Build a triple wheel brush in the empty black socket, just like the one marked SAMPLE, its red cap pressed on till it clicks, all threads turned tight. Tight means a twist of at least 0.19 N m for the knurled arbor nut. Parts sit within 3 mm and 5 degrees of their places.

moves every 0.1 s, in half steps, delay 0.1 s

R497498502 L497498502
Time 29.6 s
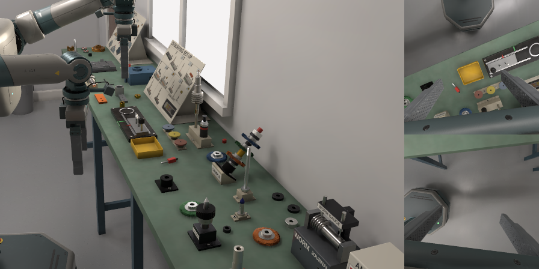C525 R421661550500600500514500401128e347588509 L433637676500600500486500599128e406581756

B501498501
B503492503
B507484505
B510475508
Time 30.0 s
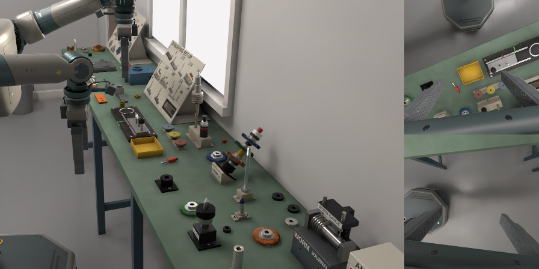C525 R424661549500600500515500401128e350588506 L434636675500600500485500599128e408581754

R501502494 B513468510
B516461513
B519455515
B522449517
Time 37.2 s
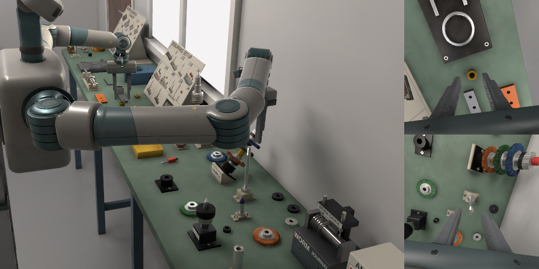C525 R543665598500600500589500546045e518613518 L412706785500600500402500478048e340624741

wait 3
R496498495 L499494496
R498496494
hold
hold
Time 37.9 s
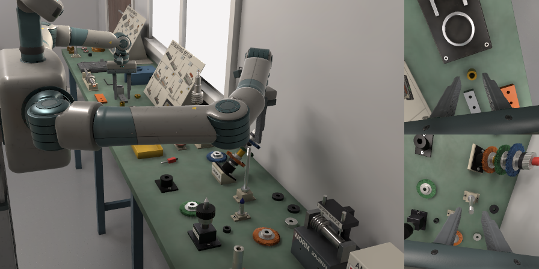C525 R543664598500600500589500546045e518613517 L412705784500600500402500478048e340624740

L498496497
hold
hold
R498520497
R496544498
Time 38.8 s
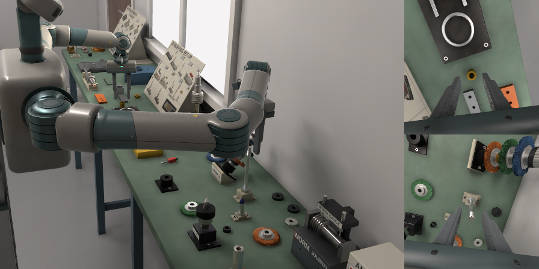C525 R543678598500600500589500546045e518621516 L412705784500600500402500478048e340624740

R498556497
R498538497
R500520497
R500510497
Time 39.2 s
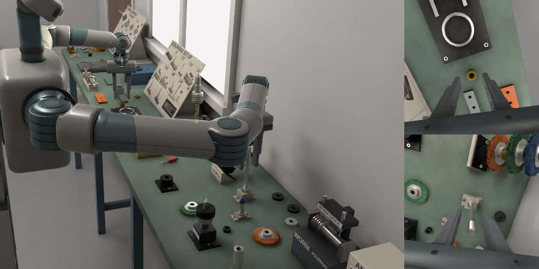C525 R543686598500600500589500546045e518624516 L412705784500600500402500478048e340624740

hold
hold
R498498497500500500460
R498498497500500500460
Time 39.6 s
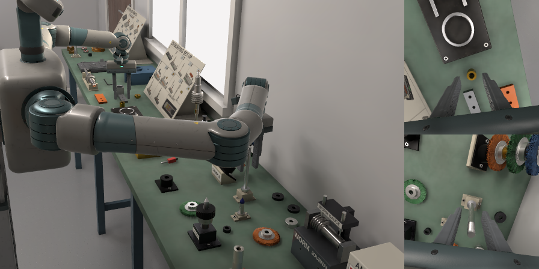C525 R543687598500600500589500546036e518625516 L412705784500600500402500478048e340624740

R498498497500500500464
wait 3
R499484498
R499466498
R499444498
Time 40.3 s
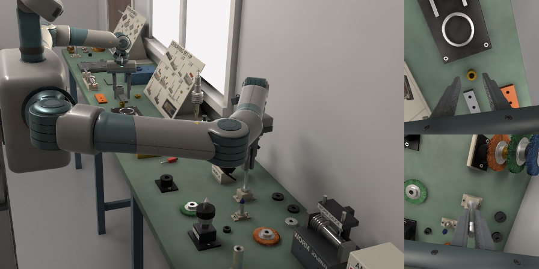C525 R543685598500600500589500546012e518624516 L412705784500600500402500478048e340624740

R499430498
R499430498
R498440497
R499462496
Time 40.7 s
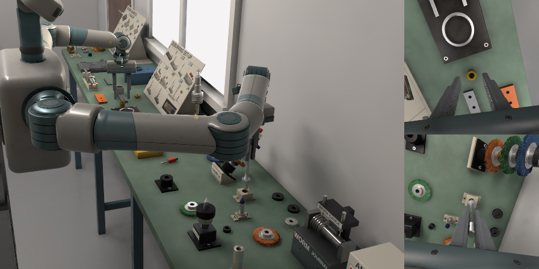C525 R543676598500600500589500546012e518619517 L412705784500600500402500478048e340624740

hold
hold
R499496498
hold
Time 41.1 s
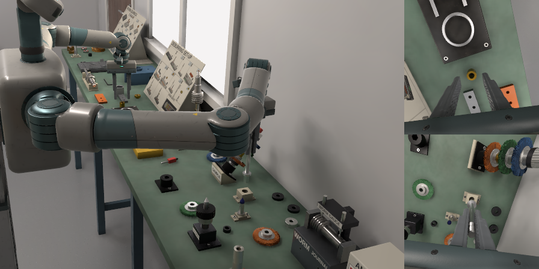C525 R543672598500600500589500546012e518618517 L412705784500600500402500478048e340624740

hold
R474496502
R448496507e500494503
R414498515 Le507498502
R390496520
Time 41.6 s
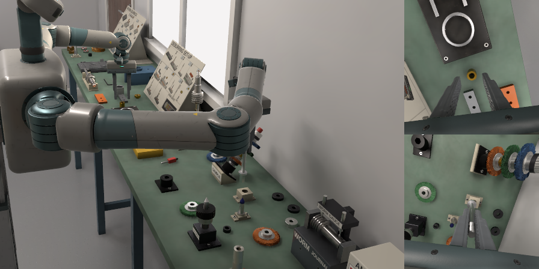C525 R536672599500600500589500546012e518617517 L412705784500600500402500478048e340624740

R372496523
R365498524
R364498525
R363498528
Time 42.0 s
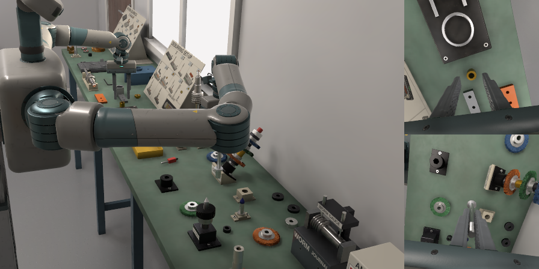C525 R514672604501600500589499546012e519616520 L412705784500600500402500478048e340624740

R363498528
R365498526
R370496523
R381496522
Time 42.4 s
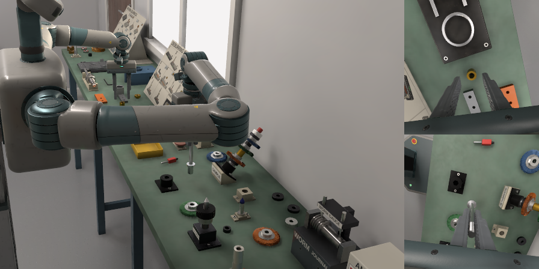C525 R491672609501600500589500546012e519616530 L412705784500600500402500478048e340624740

R403496518
R427498512
R456498505
hold
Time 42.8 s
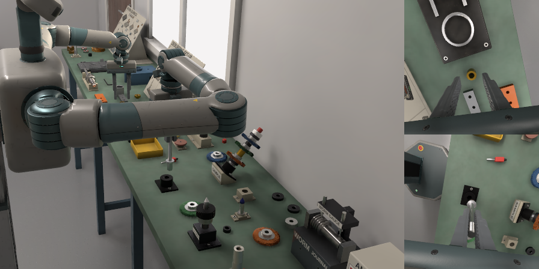C525 R478672612500600500589500546012e518615538 L412705784500600500402500478048e340624740

hold
hold
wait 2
Re500496500
R498500497
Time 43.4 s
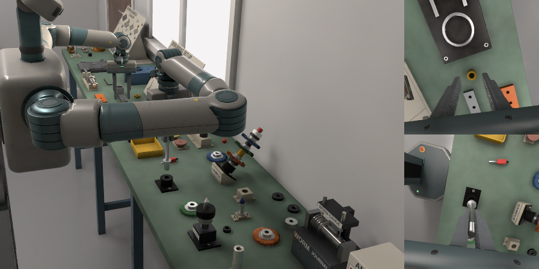C525 R477672613500600500589500546012e518615539 L412705784500600500402500478048e340624740

R498502497
R496506498
R499508498
R499510498
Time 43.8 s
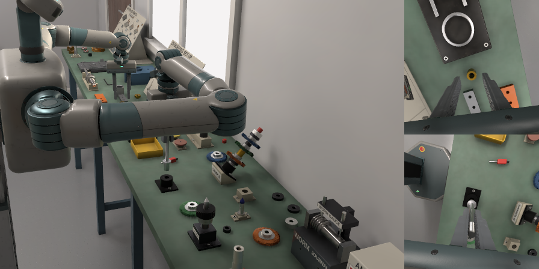C525 R477673612500600500589500546012e518615539 L412705784500600500402500478048e340624740

R498510497
R498510497
R498510497
R500512497
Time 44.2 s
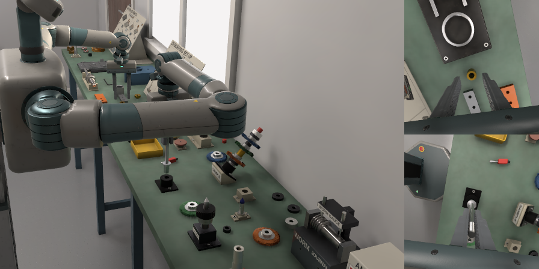C525 R477676613500600500589500546012e518617539 L412705784500600500402500478048e340624740

R500512497
R499512496
R498512497
R498512497
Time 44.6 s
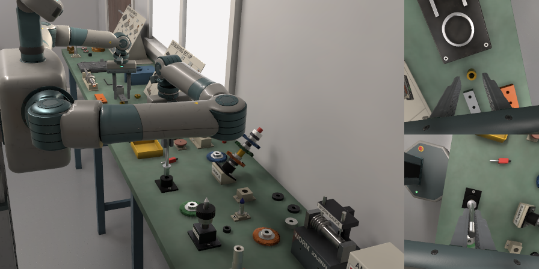C525 R477678612500600500589500546012e518618538 L412705784500600500402500478048e340624740

R498510497
R499510498
R499510498
R499512498
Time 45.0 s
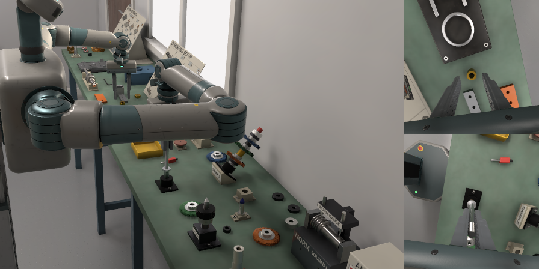C525 R477681612500600500589500546012e518620539 L412705784500600500402500478048e340624740

R498512497
R498512497
R498512497
R499512498
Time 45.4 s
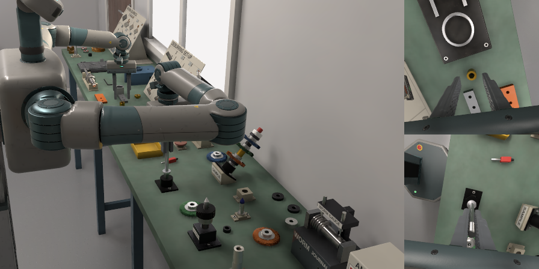C525 R477683612500600500589500546012e518622539 L412705784500600500402500478048e340624740

R499512498
R499510498
R498510497
R498510497
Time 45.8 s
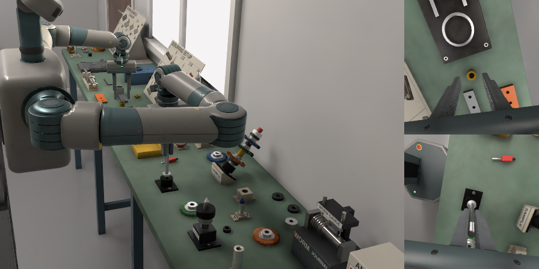C525 R477686612500600499589500546012e518623539 L412705784500600500402500478048e340624740

hold
hold
R499498498
hold
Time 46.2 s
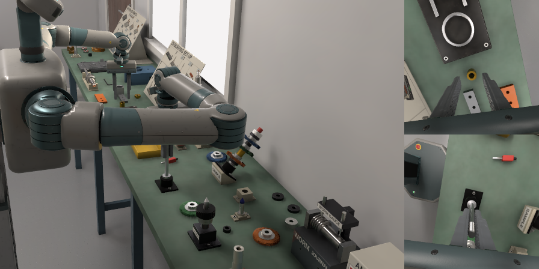C525 R477687612500600500589500546012e518624538 L412705784500600500402500478048e340624740

hold
R499500498500500500532
hold
hold
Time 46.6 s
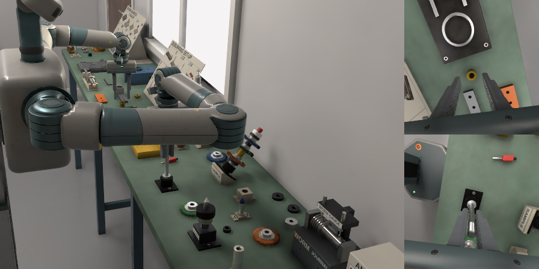C525 R477687613500600499589500546045e518624539 L412705784500600500402500478048e340624740

hold
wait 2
R512500476499492498500
R529502456495484496500
R556506435490472493500
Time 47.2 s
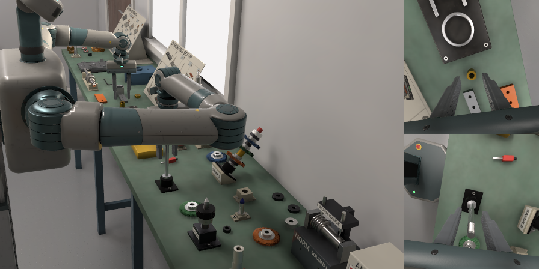C525 R478687611500600499587500548044e518624536 L412705784500600500402500478048e340624740

R582508426487464490500
R604510429486460488500 L500496497
R620510440486460488520e502488436
R632510456488460487500e500488450
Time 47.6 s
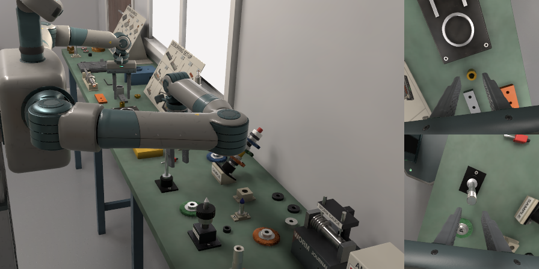C525 R495689598508599492574500568044e519623524 L412705784500600500402500478048e340624741

R637512470486460485500e499486466
R640512483489462486500
R641514492491464484500
R643514500492464483500
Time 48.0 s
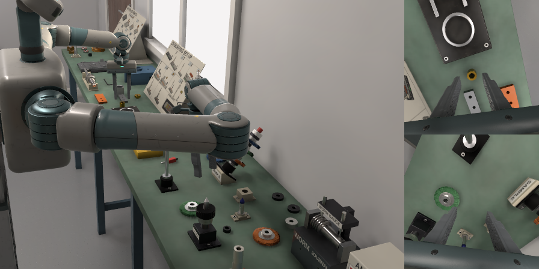C525 R515691595516598488559501581064e519622518 L412705784500600500402500478048e340624740

R642516506492464483500
R640522513494466482500
R638526517495466484500e502506519
R636532521497466482500
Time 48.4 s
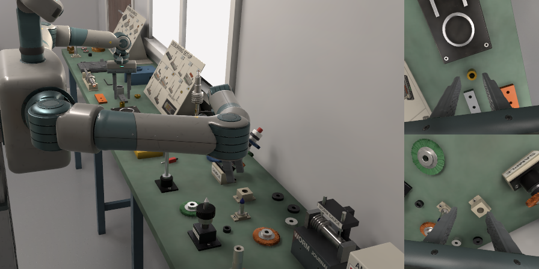C525 R542695596528595488538501592064e519623519 L412705784500600500402500478048e340624740

R634538522497466482500
R622546523498468484500
R608548521499472486500
R583542518500476487500
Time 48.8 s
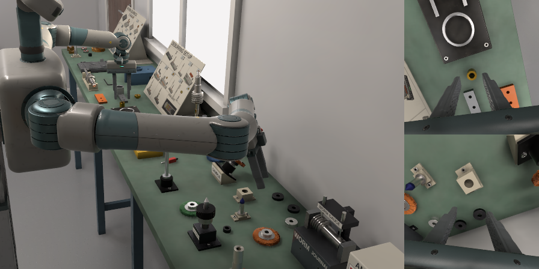C525 R562702599536593491522501597064e519626523 L412705784500600500402500478048e340624740

R560532513502482489500
R532520509
R514508505
hold
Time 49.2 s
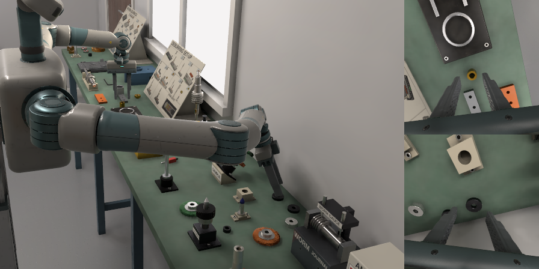C525 R572707601541591495513500599064e519629525 L412705784500600500402500478048e340624740

hold
hold
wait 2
R497508500
R497516500
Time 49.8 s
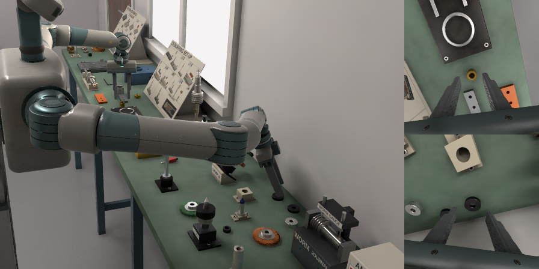C525 R572708601542591495513500599064e519629524 L412705784500600500402500478048e340624740

R497526500
R499526498
R499524498
R500516497
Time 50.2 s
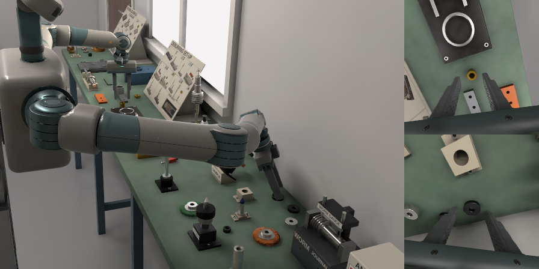C525 R572712602542591495513500599064e518632525 L412705784500600500402500478048e340624740

hold
R498504497
hold
R499500498500500500460
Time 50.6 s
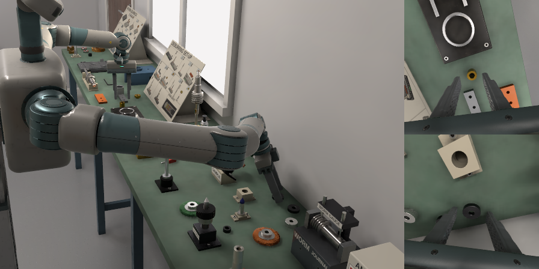C525 R572714601542591495513500599064e518633525 L412705784500600500402500478048e340624740

R499498498500500500460
R499498498500500500460
R499498498500500500490
R498498497500500500490
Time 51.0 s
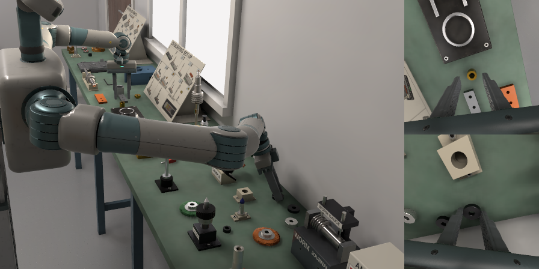C525 R572714602542591495513500599038e518633526 L412705784500600500402500478048e340624740

R498498497500500500490
hold
R500498497
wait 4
R484482499e501484502
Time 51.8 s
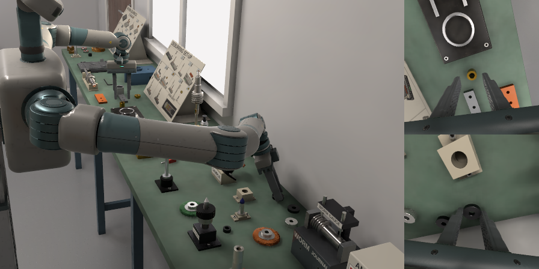C525 R572714602542591495513500599038e518633526 L412705784500600500402500478048e340624740

R467462500
R445434504
R426416505
R410408507
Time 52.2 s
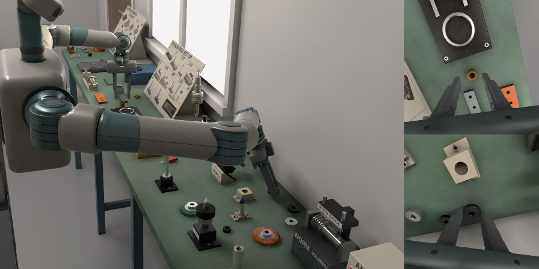C525 R563703603542590495513499599038e519627524 L412705784500600500402500478048e340624740

R403406508
R398408507
R395412506
R392416509
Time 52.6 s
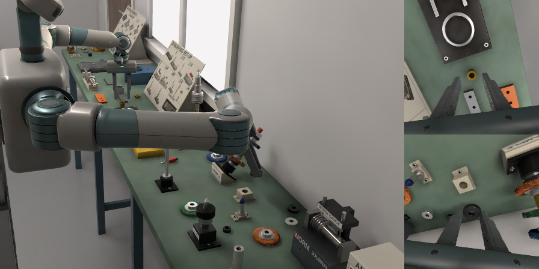C525 R548690604542590495513499599038e519619523 L412705784500600500402500478048e340624740

R389420508e496448525
R386424508
R384426509
R380432510e492450546
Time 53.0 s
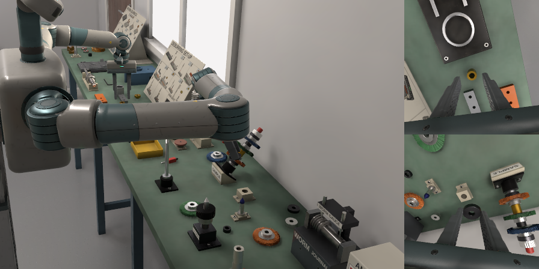C525 R529677606542590495513499599038e518610526 L412705784500600500402500478048e340624741

R377436510e485426554
R374442509e480420560
R373448510e474410565
R370458510e466414575
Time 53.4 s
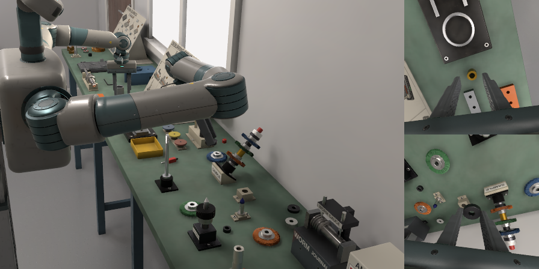C525 R508667609543590495513499599038e515597535 L412705784500600500402500478048e340624741

R368466511e466428581
R373478510e468450584
R383490508
R405498506
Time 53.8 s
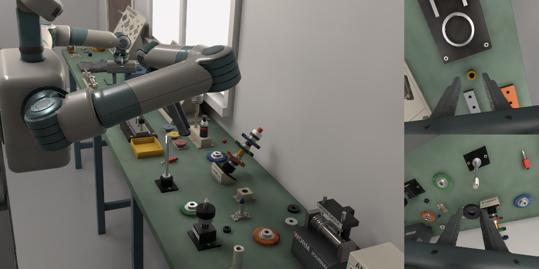C525 R487663611543590495513499599038e510587549 L412705784500600500402500478048e340624740

R430504503
R458504501
hold
hold
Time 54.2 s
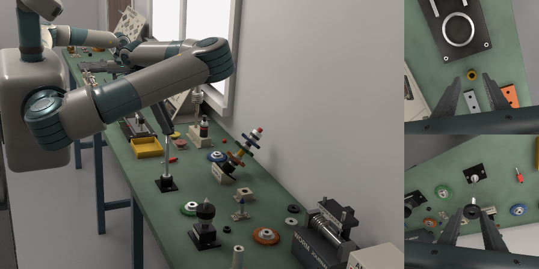C525 R478663612542591495513500599038e508586556 L412705784500600500402500478048e340624741

hold
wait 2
R499500498
R499502498
R498508497
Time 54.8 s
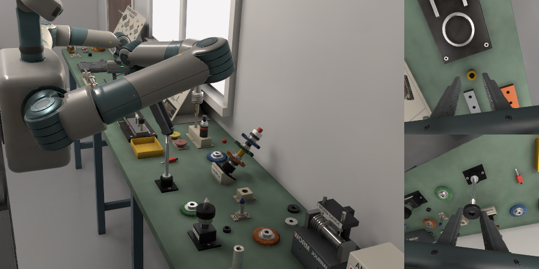C525 R478664612542591495513500599038e508586556 L412705784500600500402500478048e340624740

R498510497
R498512497
R498512497
R499510496
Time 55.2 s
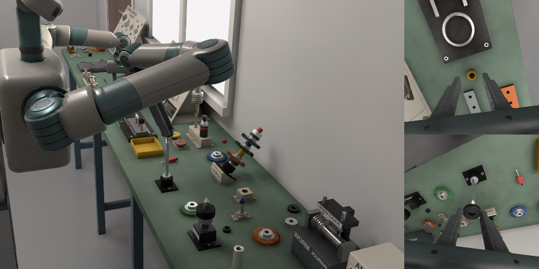C525 R478666612542591495513500599038e508588557 L412705784500600500402500478048e340624740

hold
hold
hold
R499526498
R499556498
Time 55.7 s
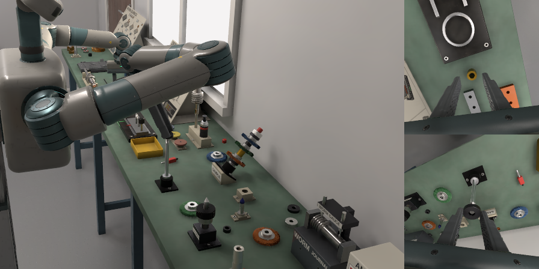C525 R478667612542591495513500599038e508589557 L412705784500600500402500478048e340624740

R499590498
R499608498
R498620497
R498622497
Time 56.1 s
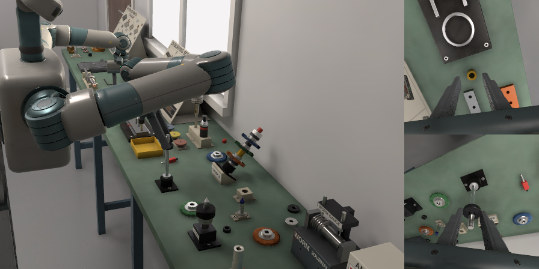C525 R478682613542591494513500599038e510601561 L412705784500600500402500478048e340624741

R498610497
R498592497
R498558497
R498530497500500500526
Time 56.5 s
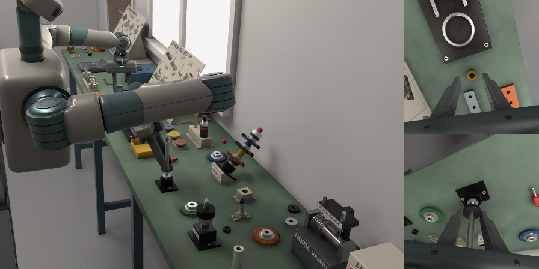C525 R478702612542591494513500599038e511614564 L412705784500600500402500478048e340624741

hold
hold
hold
hold
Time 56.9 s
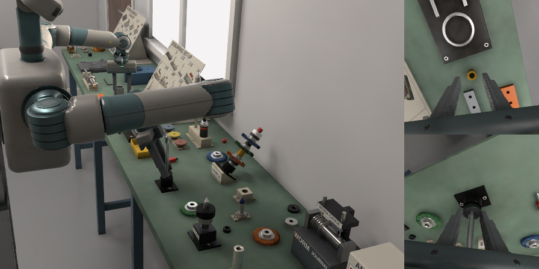C525 R478703612542591494513500599038e511615564 L412705784500600500402500478048e340624741

hold
hold
hold
R496476498501508502500
R499452498501520502500
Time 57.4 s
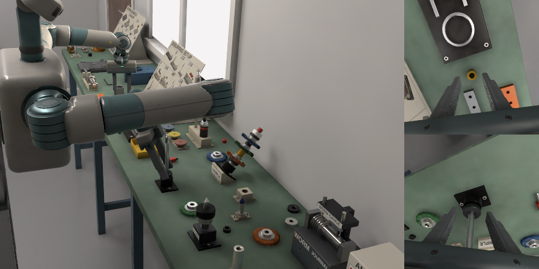C525 R478703612542591494513500599064e511615564 L412705784500600500402500478048e340624740

R511430492502532503500
R528422481501540504500
R552424463501544504500
R574432449501546504492
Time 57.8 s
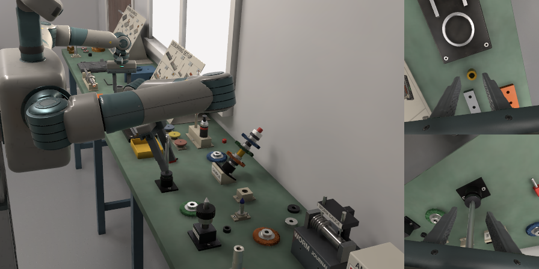C525 R482690610537592486534500594064e512607559 L412705784500600500402500478048e340624741

R591446434504544505500
R602460426504542505500
R604474419502538503500
R606486415501536502500e512494383
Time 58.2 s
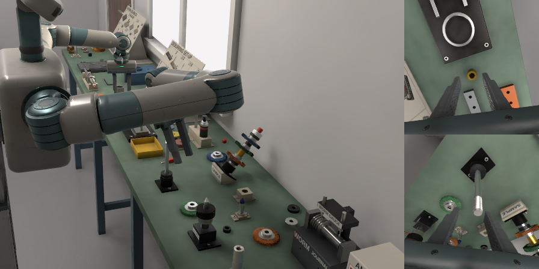C525 R496683600531593480555500584056e516603538 L412705784500600500402500478048e340624741

R605496414501532502500
R604504412501532502500
R600510410501530502500
R599518408501528502500
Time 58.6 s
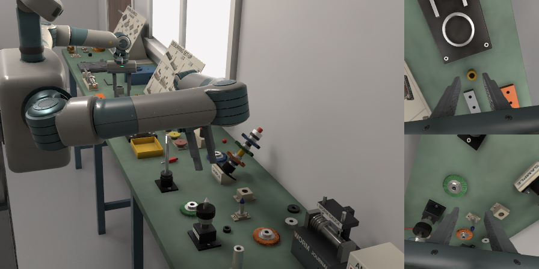C525 R514683586525594475570500571056e517604518 L412705784500600500402500478048e340624740

R599526408503526500500
R596532408503526500500e491522414
R593538408503526500500
R592544409503524500500
